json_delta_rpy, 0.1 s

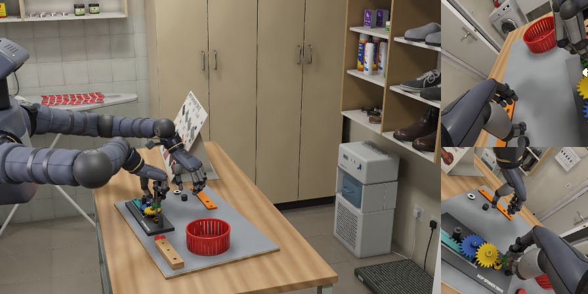R 497 -79 107, 5 0 -100, 95 31 5, 2, tips 15 36 124, 24 52 126, 6 54 125, -10 43 56, -22 41 51. L 616 43 78, 0 0 -100, -71 71 0, 45, tips 15 -17 124, 21 -77 126, 4 -77 125, -12 -78 122, -27 -80 109. Base. Camera 399 -1708 828, 18 93 -32, 98 -19 -1

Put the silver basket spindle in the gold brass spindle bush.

{"right": {"position": {"x": -0.2, "y": 0.0, "z": -2.7}, "rotation": {"roll": 0.0, "pitch": 0.0, "yaw": -0.2}, "grip": 0.00}}
